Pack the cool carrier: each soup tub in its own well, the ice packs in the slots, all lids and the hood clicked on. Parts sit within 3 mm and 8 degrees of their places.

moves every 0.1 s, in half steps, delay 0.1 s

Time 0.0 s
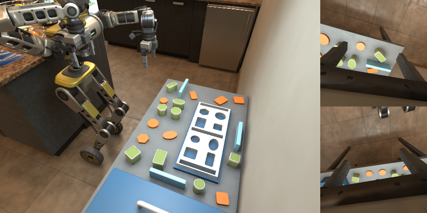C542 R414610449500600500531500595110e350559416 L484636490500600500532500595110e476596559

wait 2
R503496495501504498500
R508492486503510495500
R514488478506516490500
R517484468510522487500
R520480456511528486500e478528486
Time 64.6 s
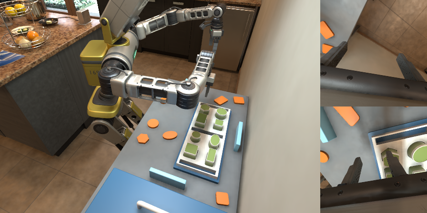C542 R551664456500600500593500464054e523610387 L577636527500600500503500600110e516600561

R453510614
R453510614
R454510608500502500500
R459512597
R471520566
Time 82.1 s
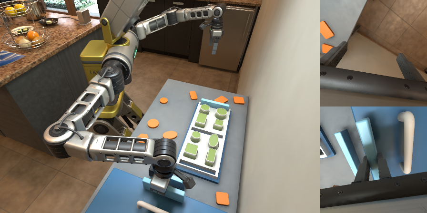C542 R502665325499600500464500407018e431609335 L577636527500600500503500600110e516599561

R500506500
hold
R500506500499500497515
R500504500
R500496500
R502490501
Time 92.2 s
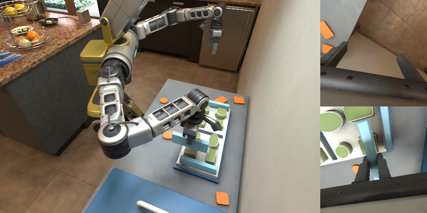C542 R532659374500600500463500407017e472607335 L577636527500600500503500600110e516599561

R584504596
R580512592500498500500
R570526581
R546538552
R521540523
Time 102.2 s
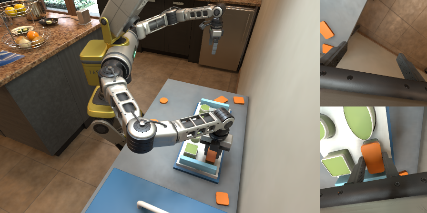C542 R553675366500600499593500463037e486612341 L577636528500600500503500600110e516599561

R503490499
R502484501
R500478496500498500500
R501468484500496500500
R503474446500490500500
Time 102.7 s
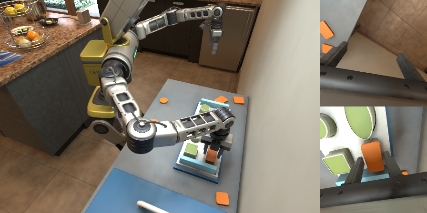C542 R553673366500600500593500464045e486611341 L577636527500600500503500600110e516599561

R506488407500484500500
R507504387500480500500
R508516385500478500540
R506532395498480499540
R505544412498484499532
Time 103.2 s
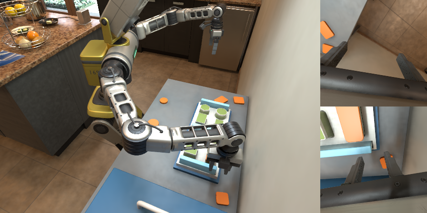C542 R555671343500600500597500478053e483611339 L577636527500600500503500600110e516599561

R505544439498488499500
R502536466
R501520487
R500506496500498500500
Re504492500
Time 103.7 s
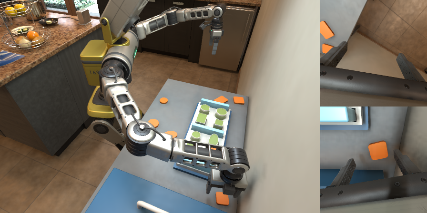C542 R556680328500600500599500486085e485614341 L577636527500600500503500600110e516599561

hold
hold
hold
R500522500
R500542500
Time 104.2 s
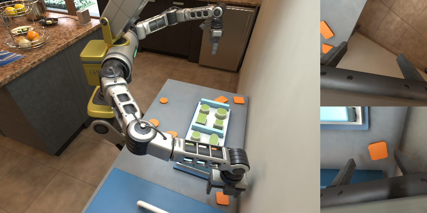C542 R556680328500600500599500487085e486613341 L577636527500600500503500600110e516599561

R500550500
R501542498
R499526497
R500510500500500500483
hold
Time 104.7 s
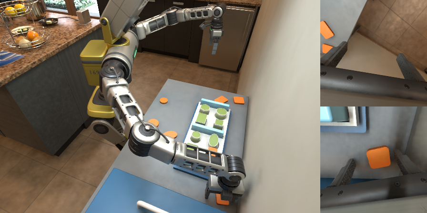C542 R556690328500600500599500487085e487617342 L577636527500600500503500600110e516599561

hold
hold
R500498500500500500483
hold
R500500500500500500460
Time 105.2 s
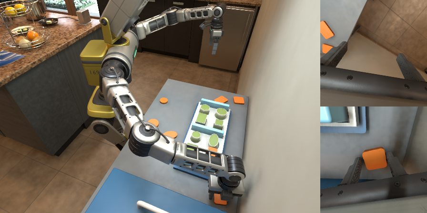C542 R556690328500600500599500487051e487617342 L577636527500600500503500600110e516599561

R500500500500500500460
R500500500500500500490
R500500500500500500490
R500496500500500500490
R501478503
R502454508500502500500
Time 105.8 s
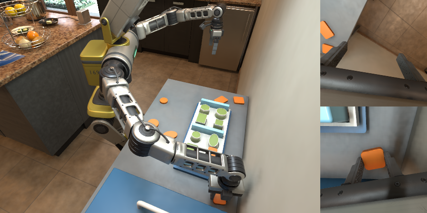C542 R556689328500600500599500487045e487617342 L577636527500600500503500600110e516599561

R504426524
R509406543500504500500
R513408567500506500500
R516426588499508502500
R520458604499508502500
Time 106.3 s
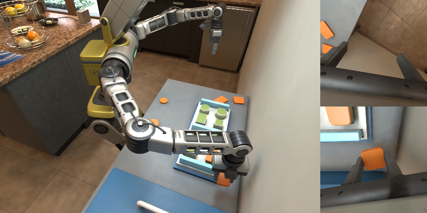C542 R558669339500600500599500483045e485610340 L577636527500600500503500600110e516599561

R523484618500510500500
R523498622502510501500
R523500622502510501500e546494528
R524500621500510500500e552494534
R524498621501510498500e555498541
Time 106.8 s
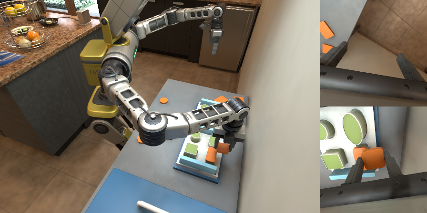C542 R563665371500600499597500475045e494609346 L577636527500600500503500600110e516599561

R523500622501510498500e557502549
R523498622500510500500e558500555
R522500617500510500500e555498562
R522502605502508501500e550500559
R515508578503506499500e535504545
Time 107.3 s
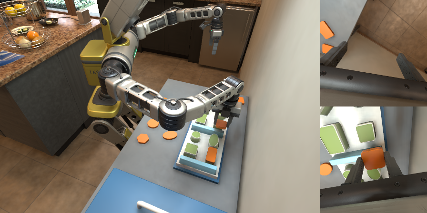C542 R569665403500600499594500466045e509608360 L577636527500600500503500600110e516599561

R510512549501504498500e522504530
R503510521
R501504506
hold
hold
R498518499
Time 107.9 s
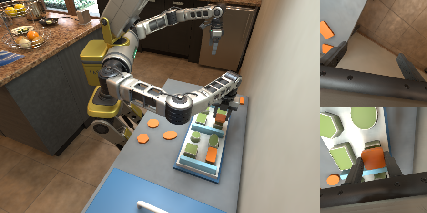C542 R571667412500600500593500464045e515609367 L577636527500600500503500600110e516599561

R498536499
R500538500
R500526500
R500518500
R500516500
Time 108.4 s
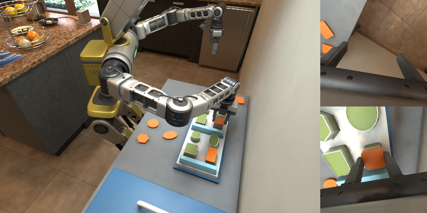C542 R571673412500600500593500464045e515612367 L577636527500600500503500600110e516599561

R500518500
R500520500
hold
R499518497
hold
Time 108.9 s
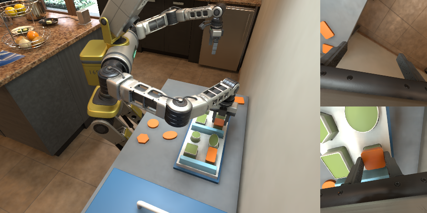C542 R571675412500600500593500464045e515613367 L577636527500600500503500600110e516599561

hold
R499510497499500502510
R499502497499500502508
R500496500
R499484502
R494472506
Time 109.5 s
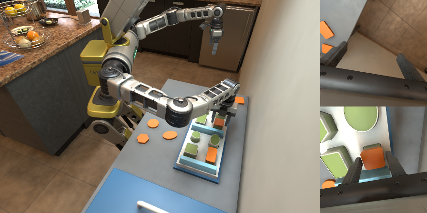C542 R571674412499600500593500464053e515613367 L577636527500600500503500600110e516600561

R484462514
R455468543
R424486570500498500500
R405500585
R401504587500498500511
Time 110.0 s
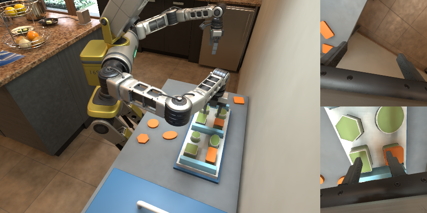C542 R559668423500600500593500464053e514610366 L577636527500600500503500600110e516599561

R400506589
R400510589501498503500
R400516589501498503500e526506549
R403520588500498500500e530504558
R403522588500498500500e531512568
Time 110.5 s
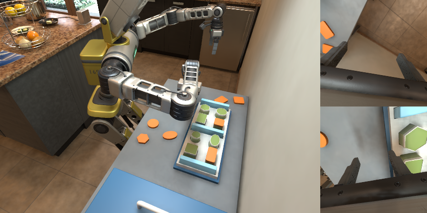C542 R532671446500600499594500466064e518611374 L577636527500600500503500600110e516599561

R404524587
R408522584502498501500
R413526576502496501500
R438526555
R462524535
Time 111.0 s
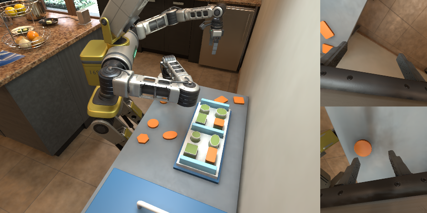C542 R508677467500600500595500468064e525616396 L577636527500600500503500600110e516599561

R483516516
R495506504
hold
hold
R498520499
R497542501
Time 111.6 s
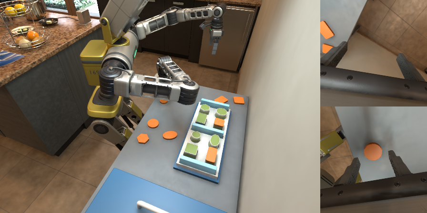C542 R505680470500600500595500468064e525619401 L577636527500600500503500600110e516599561

R497548501
R498542499
R500526500
R500510500500500500460
R500500500500500500460
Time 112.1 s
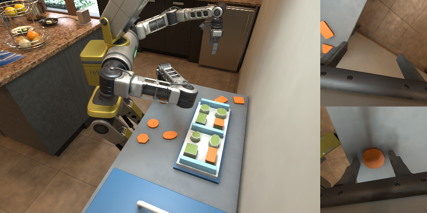C542 R504690470500600500595500468064e524624402 L577636527500600500503500600110e516599561

R500498500500500500460
R500498500500500500490
R500500500500500500490
R500500500500500500490
R501498498
R505482489
R511464474
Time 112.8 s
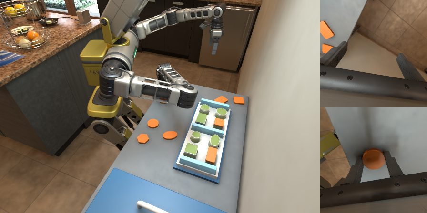C542 R504690470500600500595500468047e525624402 L577636527500600500503500600110e516599561

R526456443
R540456412500502500500
R549460394
R551466388
R551468388497502501500
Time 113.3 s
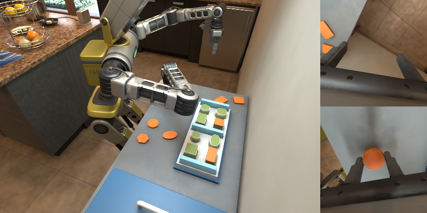C542 R512679453500600501594500467047e521616381 L577636527500600500503500600110e516599561

R551468388
R551468388500502500500
R552470386500502500500e428474418
R552472386
R552474389498502499500
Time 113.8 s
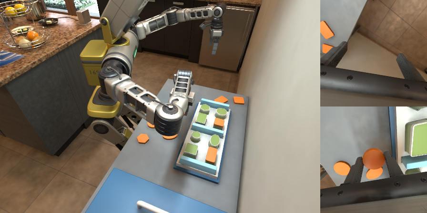C542 R526671423500600500594500466047e504609354 L577636527500600500503500600110e516599561

R550478392498504499500
R546484399
R536494423
R523502451
R509506477
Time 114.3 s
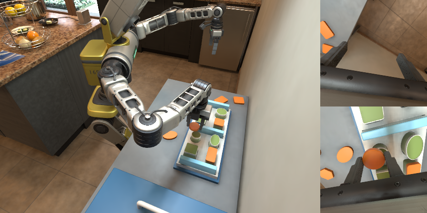C542 R539666396500600500593500464047e490607343 L577636527500600500503500600110e516599561

hold
R500500500
hold
R502502501
R503520499
R503536499
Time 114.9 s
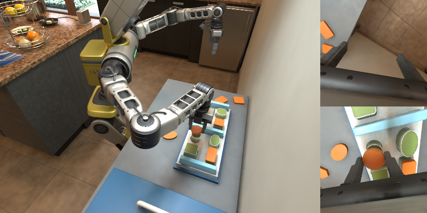C542 R540667393500600500593500464047e489608343 L577636527500600500503500600110e516599561

R503534499
R502526501
R500520500
R500518500
R500516500
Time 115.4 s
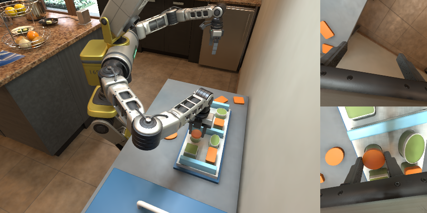C542 R541674393500600499593500464047e490610343 L577636527500600500503500600110e516599561

R500518500
hold
hold
R500508500502500501510
R500500500500500500508
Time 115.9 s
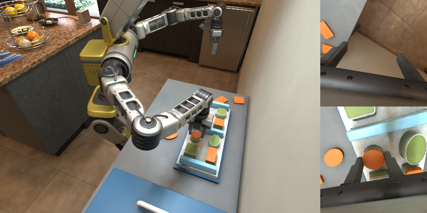C542 R541675393500600500593500464047e490611343 L577636528500600500503500600110e516599561

R500496500500500500500
R500488500
R494476501500506500500
R485464505500514500500e493482496 Le501500498
R460472515500540500500e483486489
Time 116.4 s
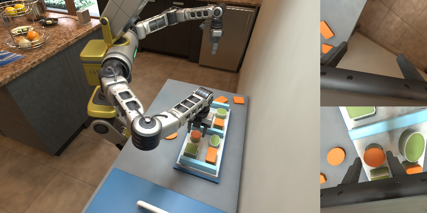C542 R540672393500600500592500461055e490610343 L577636527500600500503500600110e516599561

R435490526500564500500e477496488
R422504532500578500500e475502487
R419514532500580500509e479504489
R422530532500578500500
R428542529502572501500
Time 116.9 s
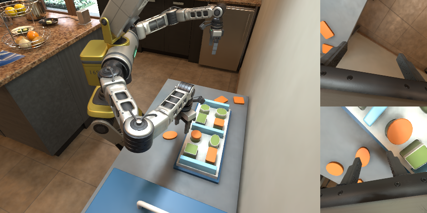C542 R522671400500600500553500415064e484609340 L577636527500600500503500600110e516599561

R447542521502554501500
R468536513499534502500
R484522507499516502500
hold
hold
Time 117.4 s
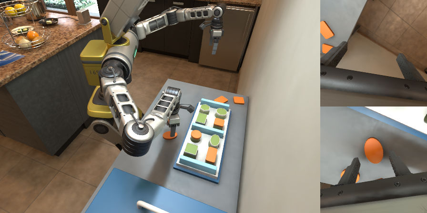C542 R511680404500600500520500402064e483613339 L577636527500600500503500600110e516599561

hold
R501522498
R501544498500502500500
R501550498
R502542501
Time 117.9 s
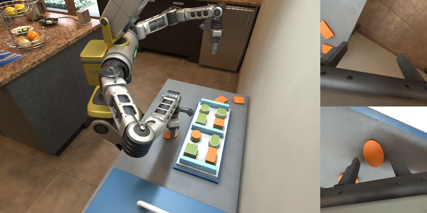C542 R512686404499600500520500402064e483614340 L577636527500600500503500600110e516599561

R500524500
R500508500501500498460
R500500500501500498460
R500500500500500500460
R500500500500500500490
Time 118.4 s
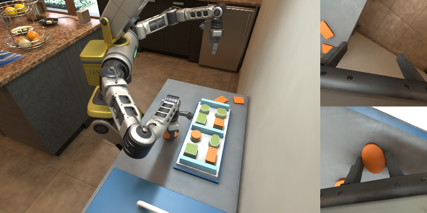C542 R512690404500600500520500402047e484617340 L577636527500600500503500600110e516599561

R500500500500500500490
R500500500500500500490
R501496498
R507476497500496500500
R515454495500492500500
R537428485500478500500e499464497
R562414475500464500500
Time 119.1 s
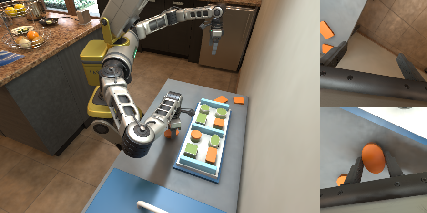C542 R514683403500600500524500403047e483615340 L577636527500600500503500600110e516599561

R584418467500452500500
R599436462499442502500
R612460456500434500500
R617478452500430500500
R614490453500432500500
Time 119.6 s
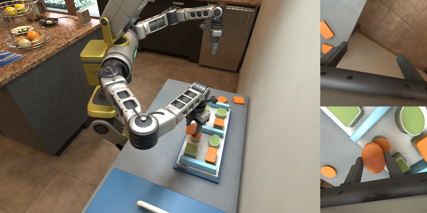C542 R539666394499600500568501427047e488607342 L577636527500600500503500600110e516599561

R606496458499436497500
R579504467499452497500e536496525 Le500502500
R550510479499470497500
R525508490498484499500
hold
